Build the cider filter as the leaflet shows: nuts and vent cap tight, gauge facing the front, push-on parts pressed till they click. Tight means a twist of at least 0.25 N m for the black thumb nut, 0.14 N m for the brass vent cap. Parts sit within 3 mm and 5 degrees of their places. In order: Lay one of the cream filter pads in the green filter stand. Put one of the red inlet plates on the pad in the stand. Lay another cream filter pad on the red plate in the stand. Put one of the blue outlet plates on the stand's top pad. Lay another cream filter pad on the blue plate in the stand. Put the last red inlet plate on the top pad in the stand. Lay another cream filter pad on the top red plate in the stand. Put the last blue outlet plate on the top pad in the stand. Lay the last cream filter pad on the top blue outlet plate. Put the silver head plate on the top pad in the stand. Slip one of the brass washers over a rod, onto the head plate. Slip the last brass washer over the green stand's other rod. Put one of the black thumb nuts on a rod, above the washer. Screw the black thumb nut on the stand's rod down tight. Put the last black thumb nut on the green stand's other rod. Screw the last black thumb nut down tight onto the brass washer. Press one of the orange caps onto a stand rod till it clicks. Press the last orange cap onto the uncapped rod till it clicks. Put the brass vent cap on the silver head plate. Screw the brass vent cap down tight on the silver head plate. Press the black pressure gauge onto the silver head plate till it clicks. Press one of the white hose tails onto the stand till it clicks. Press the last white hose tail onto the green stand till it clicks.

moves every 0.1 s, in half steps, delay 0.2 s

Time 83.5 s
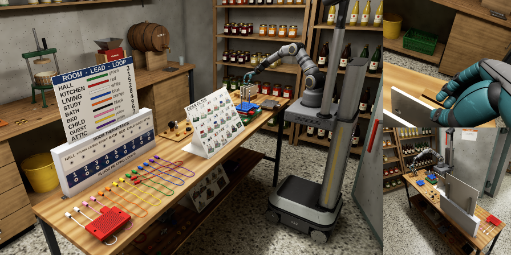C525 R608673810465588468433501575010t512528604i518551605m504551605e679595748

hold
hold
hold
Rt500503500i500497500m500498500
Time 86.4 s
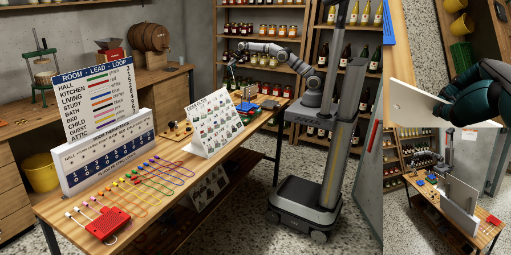C525 R575641785523594526403524501000t512534604i518544605m504546605e654600731

R487476368544436460500
R501484362542436460500
R516492358542436460500
R530502354542438460500
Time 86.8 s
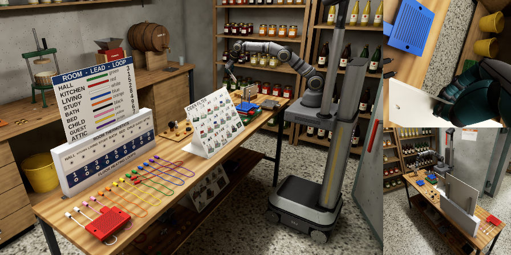C525 R572636764527577559415548476000t512534604i518544605m504546605e653593716

R542510354542438460500
R552518357542438460500
R562524359542436458500
R567532365544436460500
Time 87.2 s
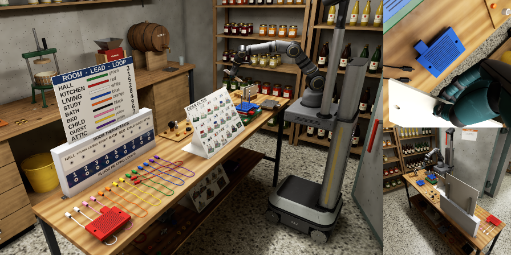C525 R578636740514553584441572464000t512534604i518544605m504546605e662583702

R571538373544438460500
R571544387542438460500
R569548401542440460500
R563552419540442462500
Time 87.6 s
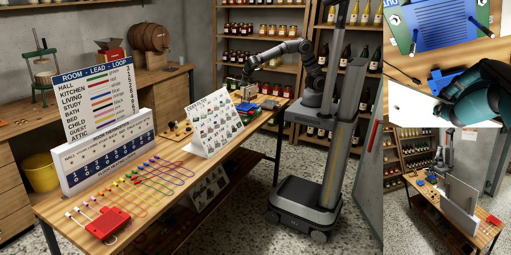C525 R589641718489528595472591470000t512534604i518544605m504546605e672578694

R553552437536448466500
R538544456528460472500
R524534474518472480500
R512520490510486490500t506527486m500490495
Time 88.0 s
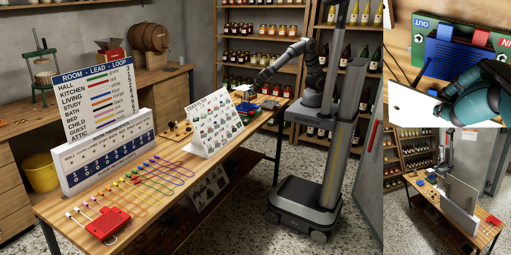C525 R598649706462511592499599487000t512534604i518544605m504546605e675577690

hold
R502502502
hold
hold
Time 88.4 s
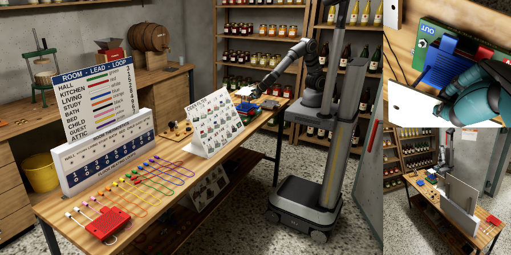C525 R599652704457509590504600492000t513534604i518544605m505546605e674577690

hold
hold
R500498504
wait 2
R500502504498500502500
R500504504498500506500
R500508506496500510500
R500512506496500512500
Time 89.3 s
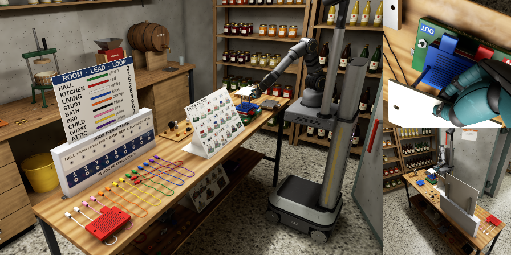C525 R599652704457509590503600491000t513534604i518544605m505546605e675577690

R500516504496500510500
R500518504
R500514502t506527486m499489494
R500508504
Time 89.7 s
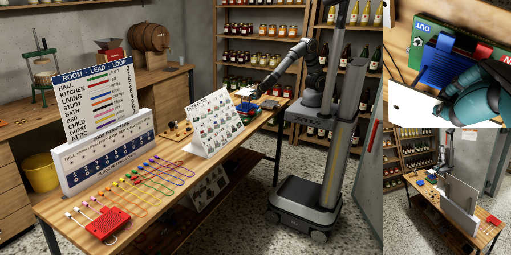C525 R599654705457508590497599489000t513534604i518544605m505546605e675577690

hold
hold
R500500502
hold
hold
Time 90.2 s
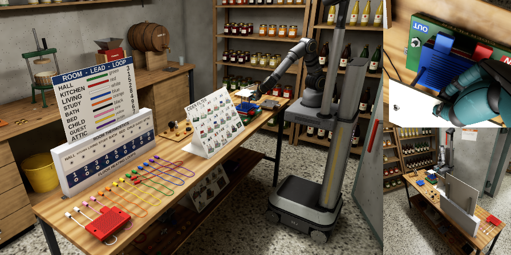C525 R599656705457508590497599489000t513534604i518544605m504546605e674577689

R500508502496500496500e498502492
R500520502492500490500
R500540502486500478500
R498556504480502470500
R496562504478502466500
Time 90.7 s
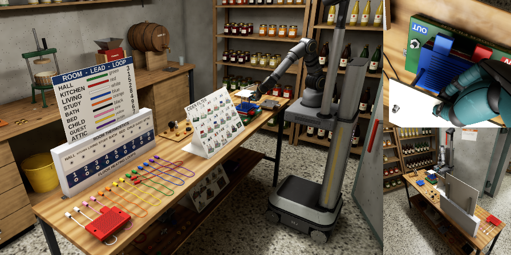C525 R599658705457512590500599487000t513534604i518544605m504545605e673578688

R496560502480500470500
R498544504486500480500
R500528504490500488500
hold
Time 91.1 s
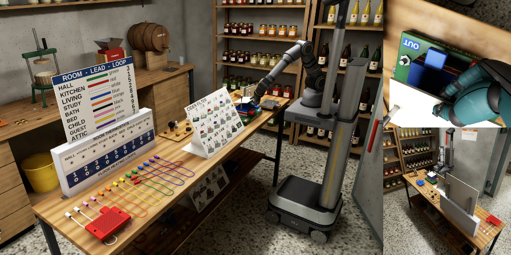C525 R599668705462529588518595476000t513534604i518544605m504545605e666582689

R500504504498500498500
hold
R500500502
hold
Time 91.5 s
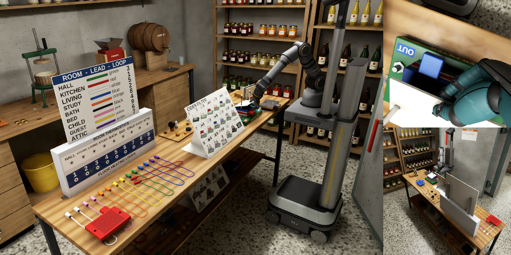C525 R598671705463533587522594474000t513534604i518544605m504545605e665582689

Rt504521490i499486493m500493496
Rt501507498i500495498m500497499
R502502502t500499500i501500500m500501500
R504498500t501499500i501501500m500501500
R510496496t500499500i500502500m500502500
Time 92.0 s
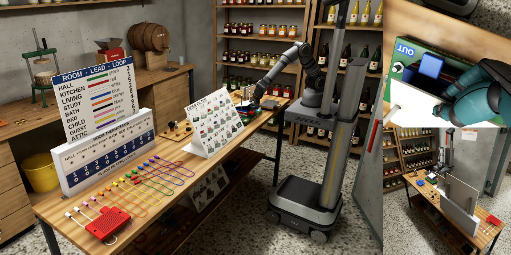C525 R598671705463533587522594474000t513533604i517545605m504546605e665582689

R522488488t500499500
R532484478
R532482476
R526486480
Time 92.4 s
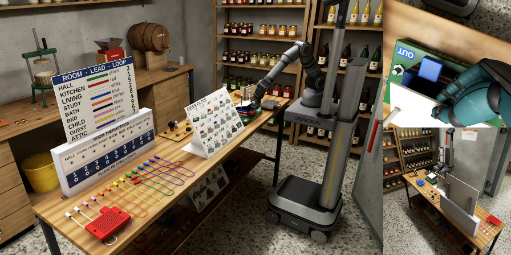C525 R601670703463533587521594474004t513531604i517547605m504548605e667581689

R516490490i500501500
hold
Rt500499500
hold
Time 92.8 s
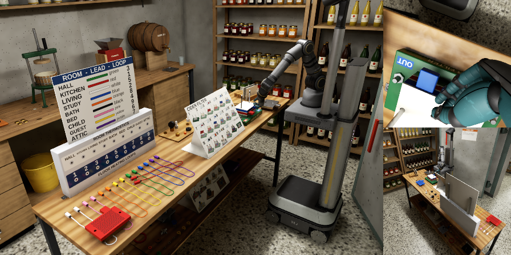C525 R605668700463533587522594474004t513531604i517548605m504548605e670579689

hold
R502498502494498496500t500495500i500505500m500505500
R502496500486494490500t500489500i500511500m500511500
R506490498470490480500t500484500i500516500m500516500
R508486494456486472500t500482500i500518500m500518500
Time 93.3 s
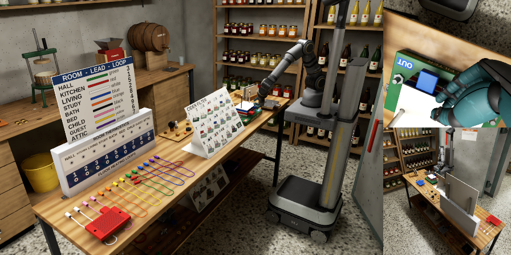C525 R605668700463536586524593471013t512526605i517552605m504552605e671579690

R512484488442482463500t500481500i500518500m500518500
R514484482436478457500t500481500i500518500m500518500
R518488478432476455500t500481499i500518499m500518500
R520494476430476453500t500482497i500518497m500519499
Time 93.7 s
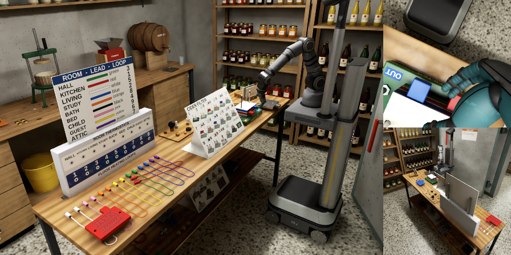C525 R607667697465565567544575450057t512505605i517575606m504574605e673577696

R522500478428476453500t500482494i500517494m500518495
R522506482428476453500t501482491i500517490m500518491
R522512486432478457500t500486492i500512492m500513492
R522516490440480461500t498492494
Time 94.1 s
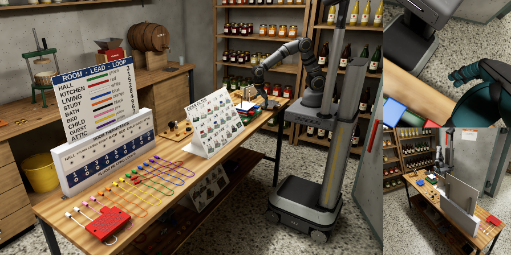C525 R611667692481593531568536436080t513483600i517596601m504597601e669579702

R520518492456486472500t500497497
R516514494472490480500m500501499
R510508496486496490500
hold
